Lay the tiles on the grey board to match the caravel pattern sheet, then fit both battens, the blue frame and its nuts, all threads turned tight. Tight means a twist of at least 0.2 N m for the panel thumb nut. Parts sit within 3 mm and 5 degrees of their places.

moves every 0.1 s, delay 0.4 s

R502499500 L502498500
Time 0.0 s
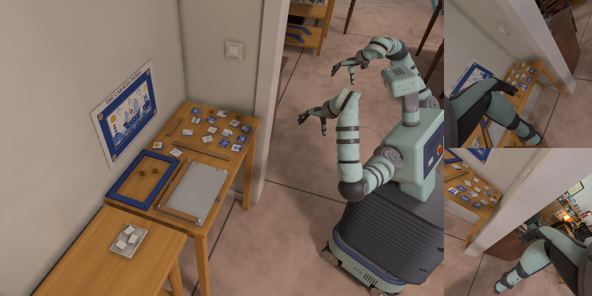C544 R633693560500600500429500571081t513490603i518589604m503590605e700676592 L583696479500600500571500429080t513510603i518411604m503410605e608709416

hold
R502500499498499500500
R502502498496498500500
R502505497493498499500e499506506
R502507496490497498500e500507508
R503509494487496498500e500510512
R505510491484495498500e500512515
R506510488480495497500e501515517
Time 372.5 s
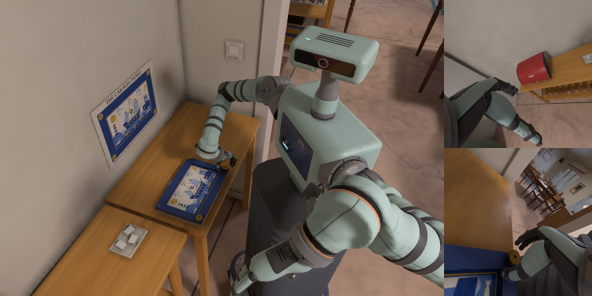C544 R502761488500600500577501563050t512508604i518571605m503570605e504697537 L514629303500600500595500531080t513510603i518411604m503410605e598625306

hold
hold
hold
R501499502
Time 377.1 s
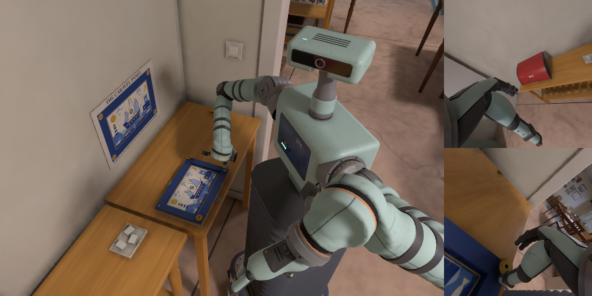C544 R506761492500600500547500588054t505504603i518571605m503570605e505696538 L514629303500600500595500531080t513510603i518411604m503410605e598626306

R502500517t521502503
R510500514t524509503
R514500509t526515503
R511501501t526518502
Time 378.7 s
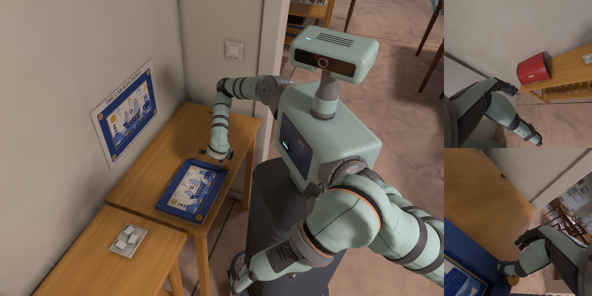C544 R502761496500600500545500589051t525507604i518571605m503570605e504693539 L514629303500600500595500531080t513510603i518411604m503410605e598625306

R505499482
R495500483t484492500
R487500487t486484500
R483500496t492479500
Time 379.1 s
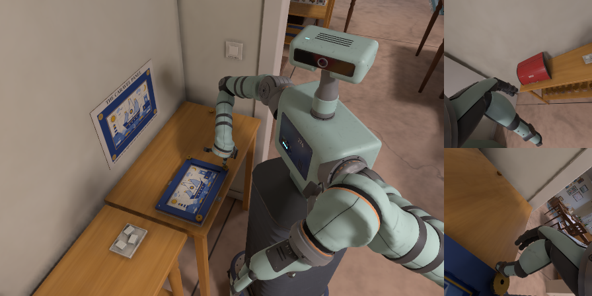C544 R508761497499600500546501589045t526513604i518571605m503570605e506692542 L514629304500600500595500531080t513510603i518411604m503410605e598625306

R483500505t499481500
R490500513t504488500
R498499518t508495500e512496512
R508499516t510501501
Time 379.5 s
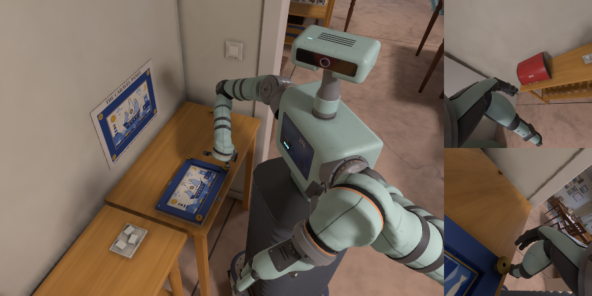C544 R506761492500600499545501589043t504515603i518571605m503570605e502694537 L515629304500600500595500531080t513510603i518411604m503410605e598625307

R517499511t509507501
R519499501t502512501
R517499491t495513500
R509499485t491513500
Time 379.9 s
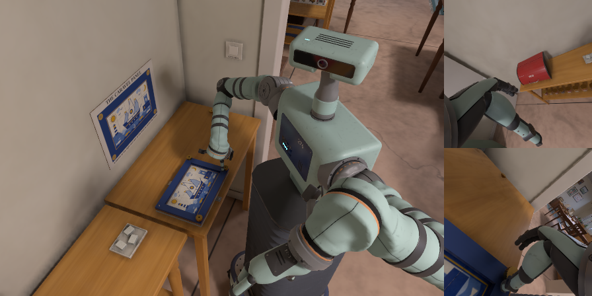C544 R502761495500600499545501589063t504495603i518571605m503570605e504692540 L514630303500600500595500531080t513510603i518411604m503410605e598625306

R501499483t486512501
R495499488t483508501
R492499492t481505501
R491499490t483504500
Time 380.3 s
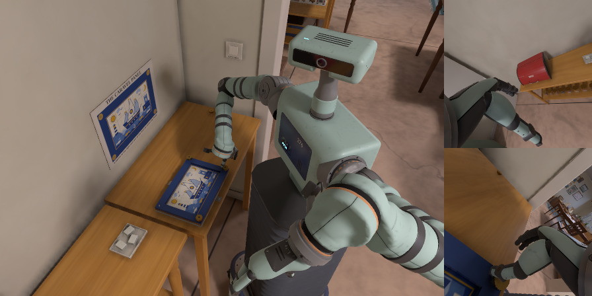C544 R507761496499600500546501589058t530500603i518571605m503570605e506693541 L514629304500600500595500531080t513510603i518411604m503410605e598626306

R492498487t483504500
R494498491t485503499
Rt498498501
R500499500t505496501
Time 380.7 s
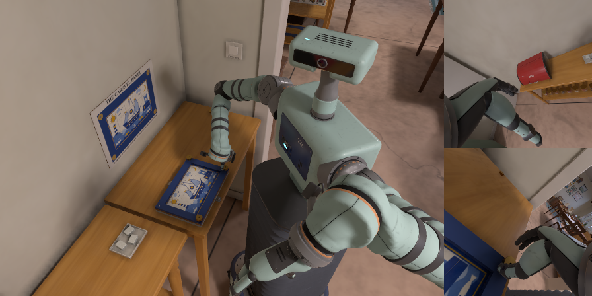C544 R504761492499600500546501589048t522510604i518571605m503570605e502694537 L514629304500600500595500531080t513510603i518411604m503410605e598626306

Rt508496501
R502499502
R506500508
R508500514t501499500
